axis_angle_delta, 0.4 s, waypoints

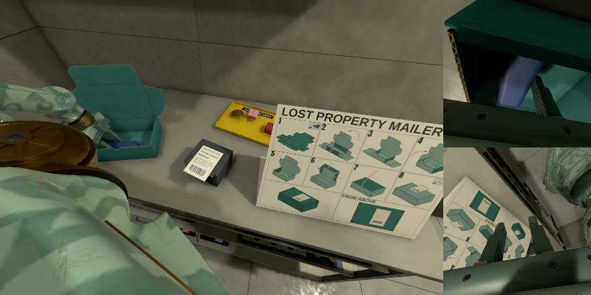R 477 -255 256, -4 37 -93, -99 -12 -1, 35. L 204 625 26, 27 -22 -94, 64 77 0, 46. Base. Head 45 50. Camera 186 54 513, 46 45 -77, 71 -71 0

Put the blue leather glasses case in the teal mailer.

right position: 0.0 0.0 0.0
left position: 0.0 0.0 -0.2; rotation: 0.49 0.52 -0.70 0.7; gripper: 6.1
base: 0.0 0.0 0.0
head: -0.1 0.0
